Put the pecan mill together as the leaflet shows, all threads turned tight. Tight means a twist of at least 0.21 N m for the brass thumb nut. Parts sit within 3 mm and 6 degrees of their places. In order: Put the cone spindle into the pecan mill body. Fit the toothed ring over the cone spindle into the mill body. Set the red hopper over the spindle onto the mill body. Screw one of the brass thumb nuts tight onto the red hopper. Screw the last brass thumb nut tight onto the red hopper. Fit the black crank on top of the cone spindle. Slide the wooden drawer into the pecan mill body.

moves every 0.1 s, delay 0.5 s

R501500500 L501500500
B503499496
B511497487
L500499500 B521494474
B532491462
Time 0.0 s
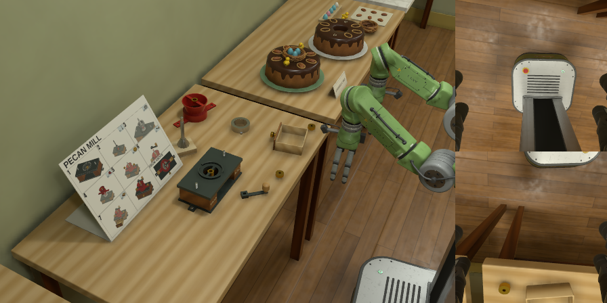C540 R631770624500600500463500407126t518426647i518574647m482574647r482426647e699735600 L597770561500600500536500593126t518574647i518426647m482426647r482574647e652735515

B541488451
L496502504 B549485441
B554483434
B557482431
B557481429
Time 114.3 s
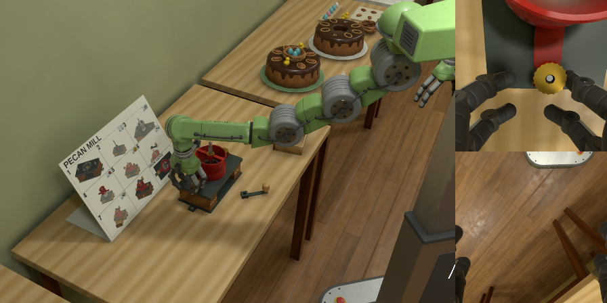C540 R687746620500600500403500477126t518426647i518574647m482574647r482426647e706712551 L470787550504600508588500452036t518530648i518478647m482477646r482521646e544717539

L510500520
L512501521i500509498
L504501519i500512497
L489499516i500512497
L480498513i500505499
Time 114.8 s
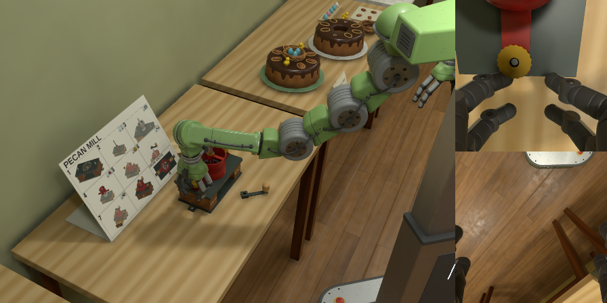C540 R686746620500600500403500477126t518426647i518574647m482574647r482426647e706712551 L477787548503600508588501452036t519522646i518469648m482477646r482523646e553726538

L481499507i500499501
L487499497
L492499488r500495500
L491499480t498495499r500493499
L487498476t498493498
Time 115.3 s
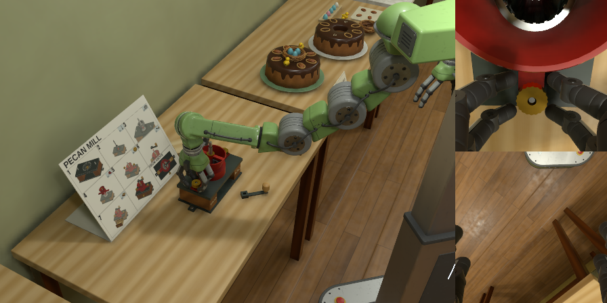C540 R687746620500600500403500477126t518426647i518574647m482574647r482426647e706712551 L476787557504600508588500452027t519523646i518480645m482477646r482524647e549722542

L494498476t498488498i500499500r500499500
L508499479t498482497r500501500
L519501486t499486497
L521499492t499498499
L517497503t500504501
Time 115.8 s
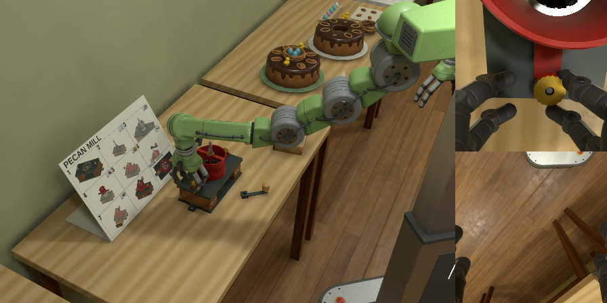C540 R687746621500600500403500477126t518426647i518574647m482574647r482426647e706712551 L472787553505600508588500452042t520535648i518478647m482477646r482522646e544718540

L511498513
L510500520i500503499
L512501520i500510498
L504500518i500512498
L489499516i500512498
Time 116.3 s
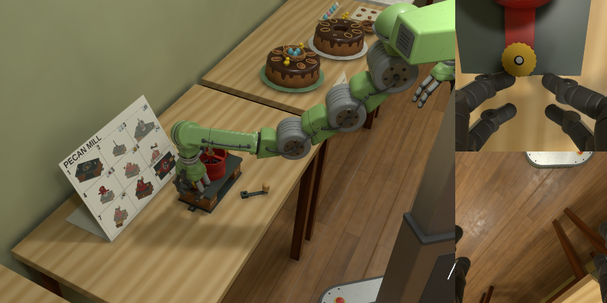C540 R686746620500600500403500477126t518426647i518574647m482574647r482426647e706712551 L477787546503600508588501452029t518520646i518474647m482477646r482523646e553726537

L480498513i500505499
L481499507i500499500
L487499497
L492499487t500498499r500494499
L499499482r500493499
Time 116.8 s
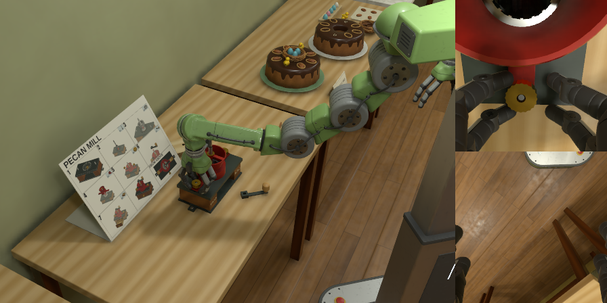C540 R687746620500600500403500477126t518426647i518574647m482574647r482426647e706712551 L478787556504600508588500452028t518522647i518478646m482477646r482523646e552725542

L504499481t498494498r500495499
L505499486t498491498r500499500
Lt498491498
Lt499492498
L501498499r500501500
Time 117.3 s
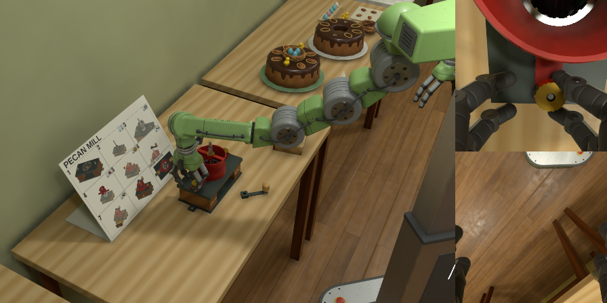C540 R687746621500600500403500478126t518426647i518574647m482574647r482426647e706712551 L474788556505600508588500452036t520530648i518478646m482477646r482523647e547720542

Lt500495498i500498500m500498500r500503500
L503499501498492501500t500500499i500494500m500495500r500506500
L505500502497480502500t500501499m500495500
L507500501498473501500t500501499
L507500499499471500500
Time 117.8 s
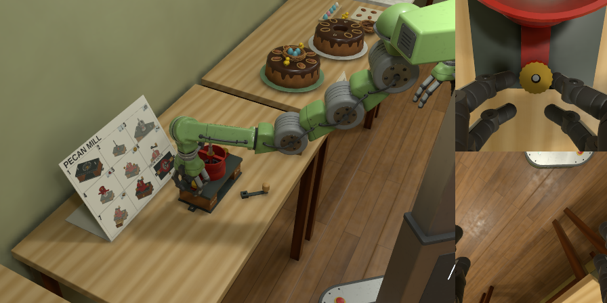C540 R686746620500600500403500477126t518426647i518574647m482574647r482426647e706712551 L475788551504600508588500452030t518524646i518478646m482477646r482522646e549722540

L506499499500471500500t501502500
L506499500500471500500t501502501
L505498500500480500500t501502501
L503499499500491500500
hold
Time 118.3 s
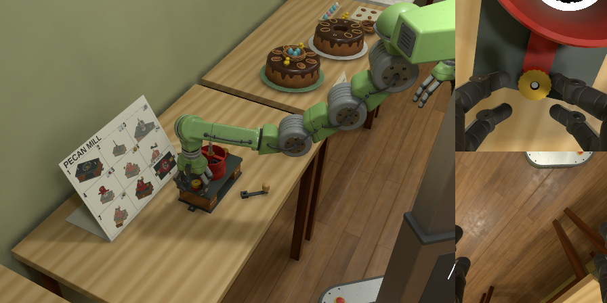C540 R686746620500600500403500477126t518426647i518574647m482574647r482426647e706712551 L476788552501600506599500483037t518525645i518472646m482472646r482528646e553726540

Lt500501500
hold
hold
L502499500
L503498500
